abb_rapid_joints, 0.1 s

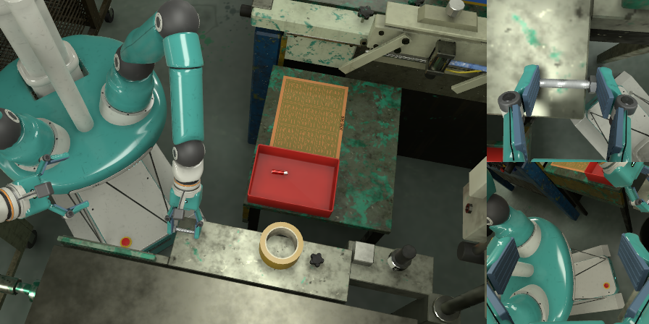R joints -3 6 98 37 84 110, 387 -85 1207, -12 83 -54, 90 -14 -42, 96. L joints -11 25 117 -4 15 147, 524 71 957, 40 -37 -84, -69 -73 0, 56. Torso joints 527. Camera 918 -44 2180, -35 26 -90, 55 83 2
T_ROB_R: MoveAbsJ [-3.5,5.9,97.6,37.4,84.1,110.1], vmax, fine, tool0;
T_ROB_R: g_MoveTo 96.0;
T_ROB_L: MoveAbsJ [-11.3,25.0,116.6,-3.7,14.8,146.9], vmax, fine, tool0;
T_ROB_L: g_MoveTo 55.9;
Set_torso [526.9];

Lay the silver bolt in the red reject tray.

T_ROB_L: MoveAbsJ [-11.5,24.4,116.3,-3.8,15.8,147.2], vmax, fine, tool0;
T_ROB_L: g_MoveTo 46.5;
